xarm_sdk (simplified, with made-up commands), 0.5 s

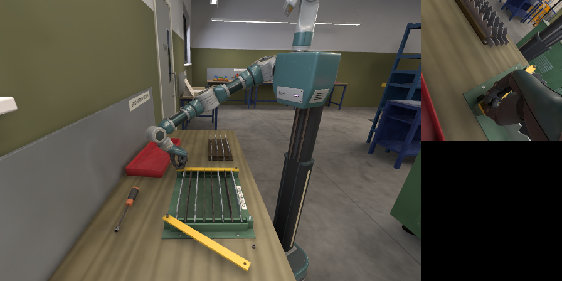R 534 -239 59, 1 -1 -100, -100 -1 -1, 0, tips 14 39 124, 23 53 125, 6 54 125, -10 43 56, -22 42 51. Base. Camera 843 574 553, -48 -79 -38, -86 51 2
arm.set_servo_cartesian([534.4, -239.1, 58.8, -179.6, -0.5, -89.6])
arm.set_gripper_position(0)
arm.move_thumb(14.2, 38.8, 124.0)
arm.move_index(23.3, 53.4, 124.7)
arm.move_middle(6.0, 54.2, 125.2)
arm.move_ring(-10.0, 43.1, 55.6)
arm.move_little(-21.9, 42.2, 50.5)
base.move(0.0, 0.0, 0.0)

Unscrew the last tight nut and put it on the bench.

arm.set_servo_cartesian([534.0, -238.2, 60.8, -179.4, -0.1, -91.8])
arm.set_gripper_position(50)
arm.move_thumb(14.5, 35.7, 124.5)
arm.move_index(23.6, 56.4, 124.8)
arm.move_middle(6.0, 57.7, 125.3)
arm.move_ring(-10.1, 43.4, 55.5)
arm.move_little(-21.3, 41.7, 50.8)
